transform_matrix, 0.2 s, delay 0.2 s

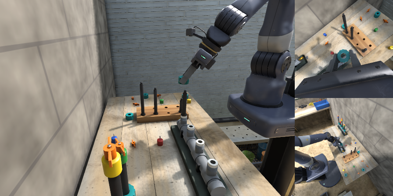R 444 69 225, 51 -23 -83, -40 -92 1, 36. Base. Camera 628 636 401, -7 -92 -39, -99 10 -4
matrix: 0.758 -0.400 0.515 0.444 -0.327 -0.917 -0.229 0.069 0.564 0.005 -0.826 0.225; gripper: 0.036
base: 0.000 0.000 0.000

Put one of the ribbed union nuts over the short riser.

matrix: 0.780 -0.337 0.527 0.448 -0.277 -0.942 -0.192 0.105 0.561 0.004 -0.828 0.220; gripper: 0.028
